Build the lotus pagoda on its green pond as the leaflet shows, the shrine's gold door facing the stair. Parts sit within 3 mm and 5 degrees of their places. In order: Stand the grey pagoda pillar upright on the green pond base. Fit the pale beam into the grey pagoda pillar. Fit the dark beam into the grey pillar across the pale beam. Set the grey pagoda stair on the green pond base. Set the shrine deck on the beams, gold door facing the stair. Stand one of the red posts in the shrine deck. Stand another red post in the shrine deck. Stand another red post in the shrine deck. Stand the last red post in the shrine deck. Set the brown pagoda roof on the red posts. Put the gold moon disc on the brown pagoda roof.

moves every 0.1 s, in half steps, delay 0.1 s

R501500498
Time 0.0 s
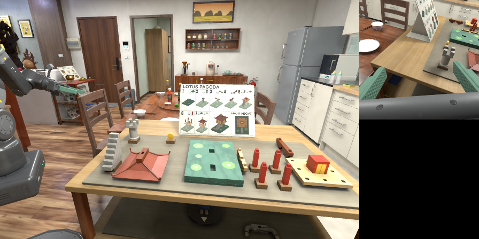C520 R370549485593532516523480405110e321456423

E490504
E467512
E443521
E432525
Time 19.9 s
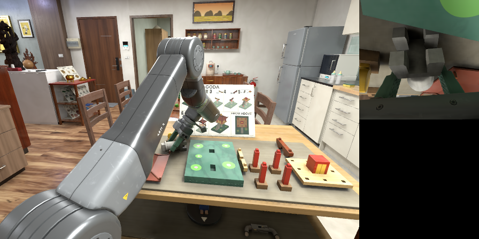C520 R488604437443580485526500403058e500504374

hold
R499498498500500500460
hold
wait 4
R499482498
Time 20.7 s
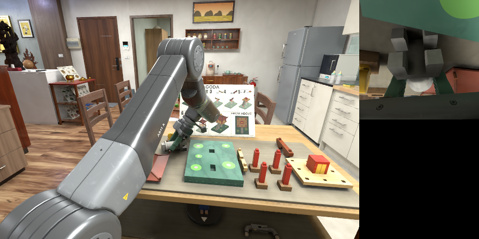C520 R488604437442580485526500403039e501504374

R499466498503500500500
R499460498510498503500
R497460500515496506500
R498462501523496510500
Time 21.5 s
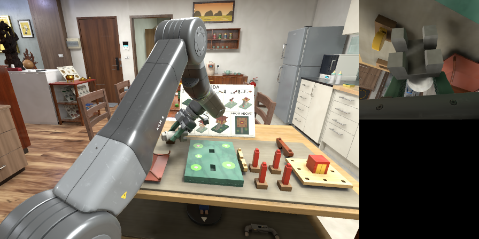C520 R489590438434576502530529409039e501495366

R510476497536496507500
R513478497536498507500
R513478497537500504500
R516482495537500502500
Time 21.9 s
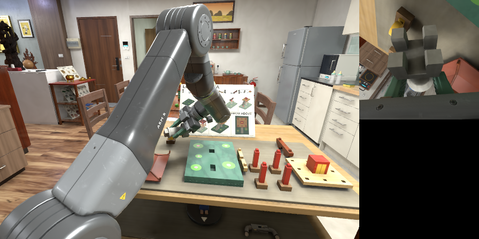C520 R492585438430568521529555421039e503490360

R518484494537500499500
R519488495535502496500
R519488495535504493500
R521488494535504490500
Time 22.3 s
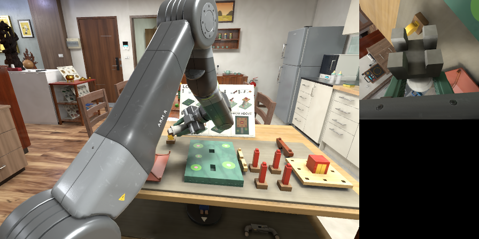C520 R495583437431561538529572437039e504486355

R521490494534504488500
R521492494532504485500
R521492494532504482500
R522494493530506479500
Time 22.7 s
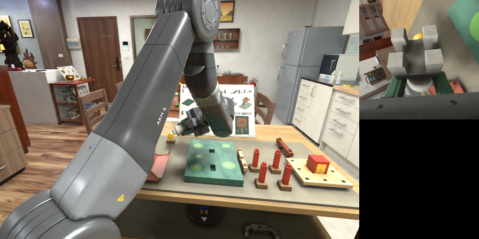C520 R501581436437555555535583456039e504483351

R525494493527506476500
R522494493526504475500
R522496493525504473500
R524498491521506471500
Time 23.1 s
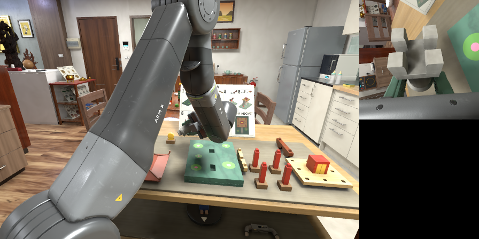C520 R506580435449551569548584473039e503480348

R524498491519506470500
R524498491518504468500
R524498491514502466500
R524498489511502466500
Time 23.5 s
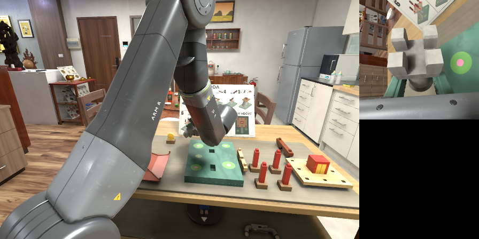C520 R513580433465550579568572484039e500478346

R524500489511504466500
R526502487510502464500
R527500489507502464500
R527500489504502463500
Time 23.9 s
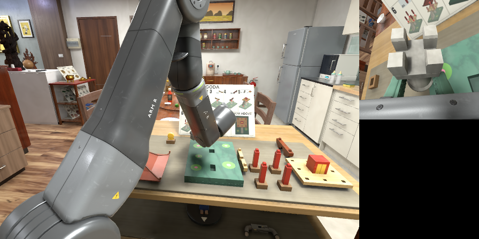C520 R519581431480551583584552488039e498476344

R527502486502502463500
R529504485500500464500
R529506485498500466500
R532508485497500467500
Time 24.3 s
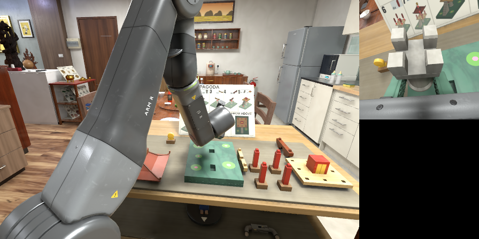C520 R526582428495554584595527488039e495474344

R532510485495500468500
R527512486493500472500
R521516488494500479500
R514518492496500488500
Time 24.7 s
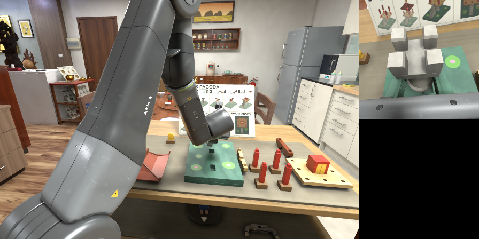C520 R532584426506557582599507488039e494474344

R505518493495500494500
R500516497
R499512498
R499506498
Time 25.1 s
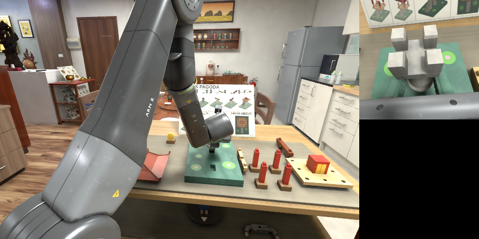C520 R534589425509559580599500488039e495476346

hold
hold
hold
R497502500500502500500
R496506501499502498500
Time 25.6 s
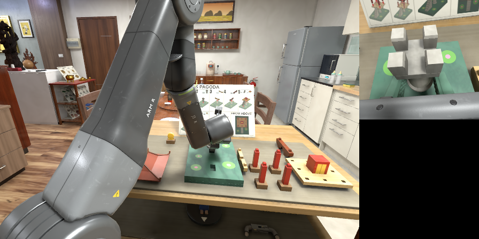C520 R535590425510559580599500488039e495476347

R497508502499502498500
R497508500
R499506498
R499506498
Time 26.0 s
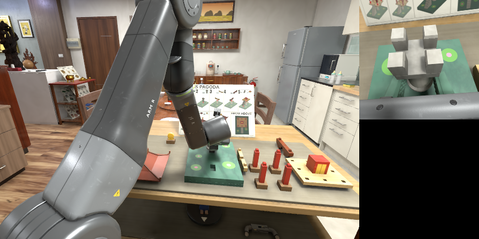C520 R534592425511559580599500487039e495477349

R499506498
R498506497
R498506497
R499508498
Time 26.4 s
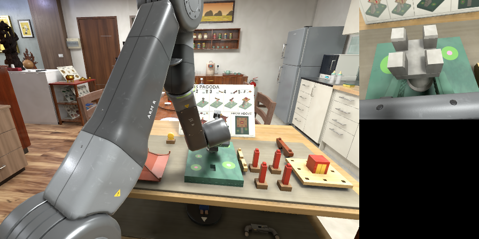C520 R534594425511559580599500487039e495478350

R499508498
R499506498
hold
hold
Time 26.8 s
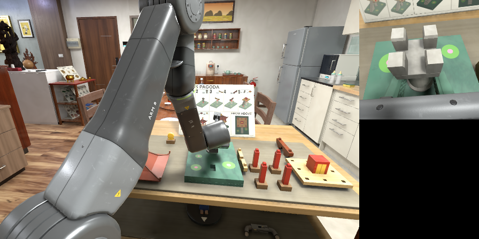C520 R534595425511559580599500487039e496480351

R499498498
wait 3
R499498498500500500510
R499498498500500500508
hold
hold
R497494492
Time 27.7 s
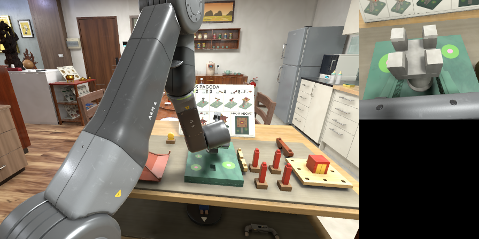C520 R534595425511560580599500487049e496479351

R494484479
R493476465
R492470458
R491464453
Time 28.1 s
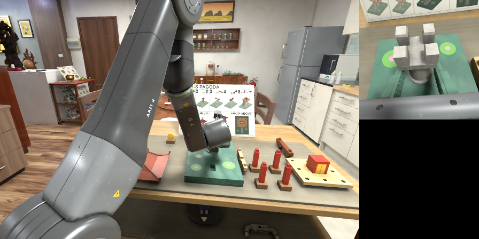C520 R534592420511559580599500487047e495477348

R491460446
R491460446500502500500
R494466457498506501500
R497472467495512507500
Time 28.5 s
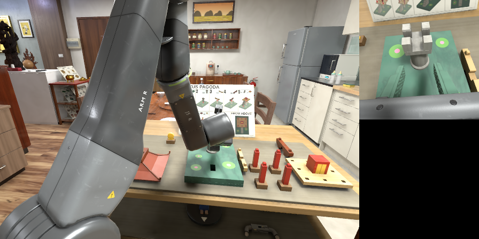C520 R532584409512560579599500485047e492469337

R501478472490520510500
R504480476489526511523
R508482481489528511500
R513486484489530511500
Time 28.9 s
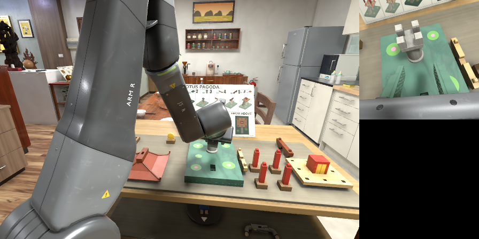C520 R533579404518565574596505472047e485464329

R517488486489532511500
R519492492490532513500
R522494495491532512500
R522498495492534509500
